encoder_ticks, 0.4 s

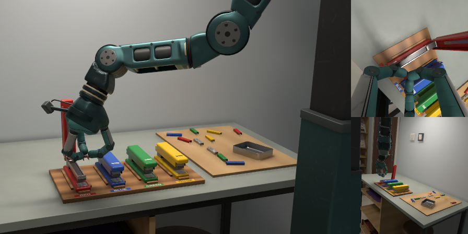R joints -61 24 58 23 -57 102, 329 427 87, 34 0 -94, 53 -83 19, 7, tips 0 -15 137, 3 2 135, -14 8 137. Torso joints 836. Base. Camera -759 659 473, 89 -38 -25, -39 -92 3
1358,2316,2705,2310,1403,3209,7,0,-15,137,3,2,135,-14,8,137,836,0,0,2048

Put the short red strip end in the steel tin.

1502,2213,2944,2314,1069,2921,4,0,-14,136,3,2,135,-12,7,135,836,0,0,2048
